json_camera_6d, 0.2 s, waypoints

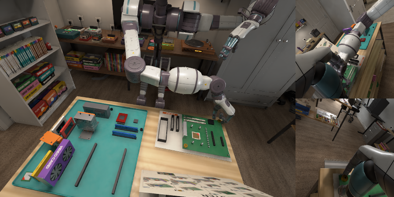R 444 128 868, -10 71 69, 76 50 -41, 16, tips 21 33 154, 23 85 156, 9 54 91. L 464 -261 791, -7 74 67, 75 -40 52, 119, tips 21 12 152, 34 -127 155, 9 -129 155. Base. Camera 694, 7 -74 -67
{"right": {"position": [0.444, 0.128, 0.868], "rotation": [0.643, -0.486, 0.592, 0.759, 0.505, -0.410], "gripper": 0.016, "thumb": [0.021, 0.033, 0.154], "index": [0.023, 0.085, 0.156], "middle": [0.009, 0.054, 0.091]}, "left": {"position": [0.464, -0.261, 0.791], "rotation": [-0.658, -0.538, 0.526, 0.750, -0.405, 0.524], "gripper": 0.119, "thumb": [0.021, 0.012, 0.152], "index": [0.034, -0.127, 0.155], "middle": [0.009, -0.129, 0.155]}, "base": [0.000, 0.000, 0.000]}

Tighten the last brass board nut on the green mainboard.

{"right": {"position": [0.437, 0.128, 0.867], "rotation": [0.642, -0.485, 0.594, 0.759, 0.509, -0.405], "gripper": 0.014, "thumb": [0.021, 0.033, 0.154], "index": [0.023, 0.082, 0.154], "middle": [0.009, 0.054, 0.093]}, "left": {"position": [0.463, -0.261, 0.791], "rotation": [-0.657, -0.539, 0.527, 0.751, -0.403, 0.524], "gripper": 0.119, "thumb": [0.022, 0.012, 0.153], "index": [0.034, -0.128, 0.155], "middle": [0.009, -0.129, 0.155]}, "base": [0.000, 0.000, 0.000]}
